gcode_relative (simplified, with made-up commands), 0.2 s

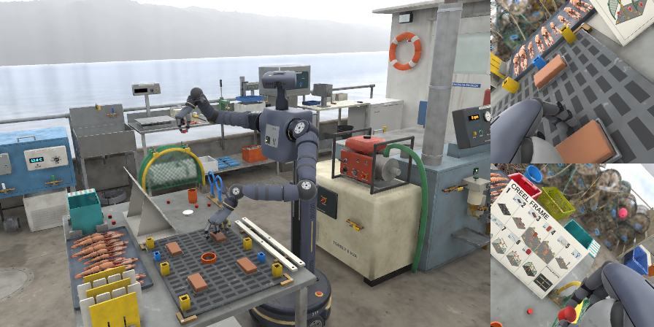R 501 -319 426, 0 0 -100, 100 9 0, 5, tips 15 33 124, 15 61 125, 7 45 64, -10 41 58, -22 41 52. L 590 223 34, 0 2 -100, -100 5 0, 72, tips 15 -3 125, 24 -90 126, 6 -91 125, -10 -41 65, -22 -39 58. Base. Camera 1231 1576 829, -49 -82 -29, -85 52 -3

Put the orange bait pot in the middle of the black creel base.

T1 G91 G1 X0.0 Y0.0 Z0.0 A0.0 B0.0 C0.0 S0.0
T2 G91 G1 X-0.6 Y-3.2 Z21.9 A0.0 B0.0 C-0.5 S72.2
T2 M100 (little) 0.7 0.0 1.6
